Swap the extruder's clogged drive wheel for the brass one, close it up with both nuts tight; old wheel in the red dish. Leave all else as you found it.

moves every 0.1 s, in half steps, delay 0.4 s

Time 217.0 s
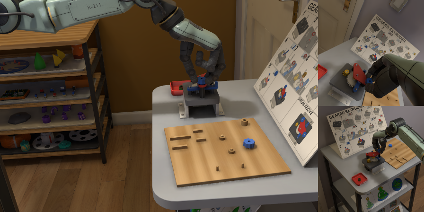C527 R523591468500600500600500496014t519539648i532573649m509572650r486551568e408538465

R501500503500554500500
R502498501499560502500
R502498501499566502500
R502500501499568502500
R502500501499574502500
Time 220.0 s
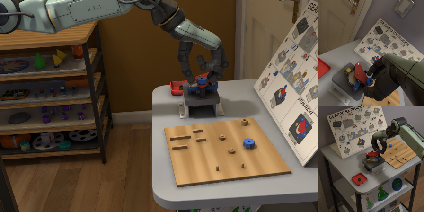C527 R523590468500600500599500516034t519529648i531583650m508582650r486548580e408538465

R501500498499436502500
R500500500499430502500
R500500500501424503500
R501500498501416503500
R503500499499410502500t500501500i500497500m500498500
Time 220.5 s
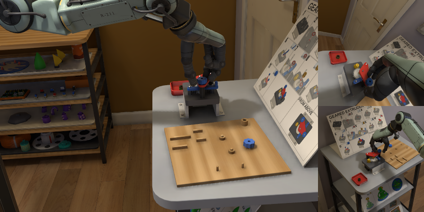C527 R523590468500600500576500565034t520529648i531583650m508582650r486548580e418538463

R502500501499408502500t500504500i500494500m500495500
R500500500501410503500i500494500
R500498500501440503500t500504500i500494500m500495500
R499498502498478504500t500504500i500494500m500495500
Ri500493499m500495500
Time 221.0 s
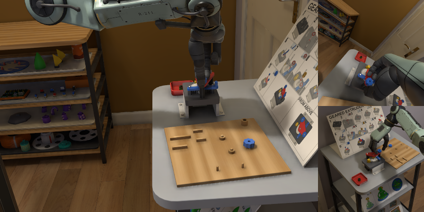C527 R524590468501600500507500600032t520530648i531581650m508581650r486548580e440533457

Rt500504500i500499499m500495500
R501500498500502500500t500502499i499497499m500499499
R501500498500532500500t502516495i498491497m500493496r500500498
R500500500500570500500t503525491i497485495m499488494r500500496
R498500499500588500500t503526491i497484495m499487495
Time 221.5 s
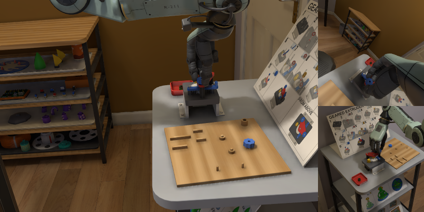C527 R524590468500600500471500596019t519535649i531573650m508574650r486548580e453528456

R498500499500592500500t503529489i497483494m499486494r500500496
R500500500498588499500t504533487i497481493m499484493r500500497
R500500500499580497500m499484492r500500497
R498498499499576497500r500501497
R498498499499570497500t505533486r500501497
